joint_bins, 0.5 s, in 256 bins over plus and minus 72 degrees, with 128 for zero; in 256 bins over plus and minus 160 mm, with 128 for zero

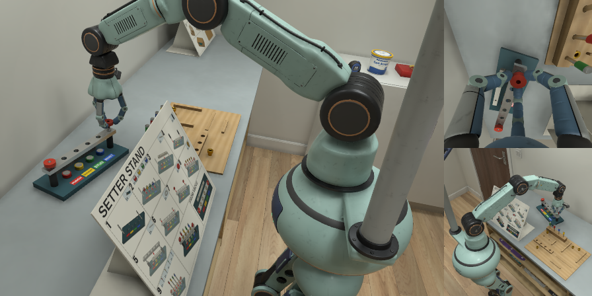R joints 14 57 61 1 58 -166, 632 -158 113, 0 0 -100, -88 47 0, 23, tips 0 -19 146, 18 10 146, -17 10 146. Torso joints 317. Base. Camera 172 728 688, 10 -83 -56, -98 -18 10

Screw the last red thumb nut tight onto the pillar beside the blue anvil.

128 129 128 128 127 128 16 128 128 128 128 128 128 130 128 127 128 128 128 128
